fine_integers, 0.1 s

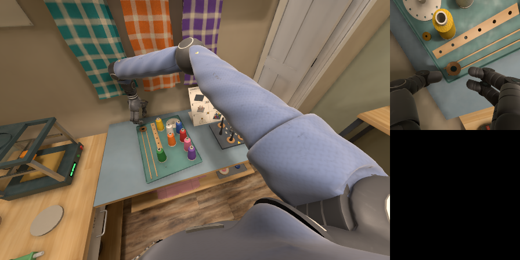R 920 120 126, -1 0 -100, -90 44 1, 51, tips 0 -37 161, 15 36 162, -15 36 162. Base. Camera 135 -27 762, 65 -21 -73, -31 -95 0
92024,11960,12591,16535,-26539,-55,5069,0,-3733,16059,1517,3588,16245,-1517,3584,16213,0,0,0

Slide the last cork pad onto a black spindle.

93318,14127,8248,16556,-26667,55,5065,0,-3661,16053,1517,3577,16255,-1517,3574,16222,0,-3,-3
